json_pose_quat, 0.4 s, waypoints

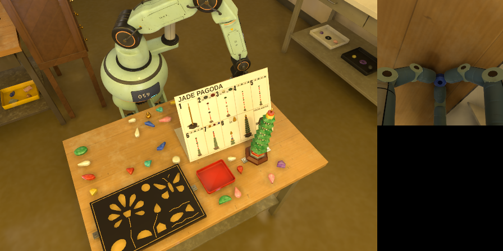R 242 398 -2, 1 1 -100, 100 -3 1, 15, tips 0 -16 131, 13 8 132, -13 7 131. Base. Camera 986 -232 1029, -54 27 -79, 46 89 -2
{"arm": {"position": [0.242, 0.398, -0.002], "rotation": [0.001, 0.717, 0.697, 0.004], "gripper": 0.015, "thumb": [0.000, -0.016, 0.131], "index": [0.013, 0.008, 0.132], "middle": [-0.013, 0.007, 0.131]}, "base": [0.000, 0.000, 0.000]}

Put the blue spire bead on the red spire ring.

{"arm": {"position": [0.242, 0.397, 0.008], "rotation": [-0.001, 0.718, 0.696, 0.005], "gripper": 0.000, "thumb": [0.000, -0.013, 0.129], "index": [0.008, 0.005, 0.128], "middle": [-0.008, 0.005, 0.128]}}
